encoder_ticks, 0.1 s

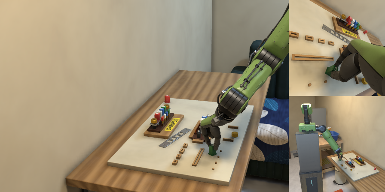R joints -16 32 100 -103 109, 258 -436 874, -12 5 -99, -31 -95 -1, 6, tips 15 32 125, 15 61 126, 6 44 71, -10 40 62. Torso joints 868. Base. Camera 1297 130 1491, -72 -60 -34, -62 78 -5
1869,2416,3182,879,3292,6,15,32,125,15,61,126,6,44,71,-10,40,62,868,0,0,2048

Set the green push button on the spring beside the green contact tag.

1867,2422,3201,860,3295,0,15,38,123,16,54,124,6,44,70,-10,41,62,868,0,0,2048
